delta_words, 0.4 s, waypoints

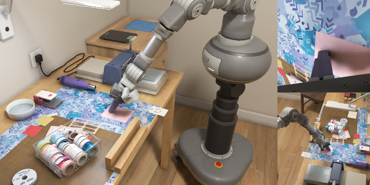R -121 741 1018, -49 87 3, 87 50 -4, 0. Camera 757, 0 54 84, 100 0 0

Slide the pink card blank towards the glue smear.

R right 32 down 7 near 14 ccw 1 tipright 2
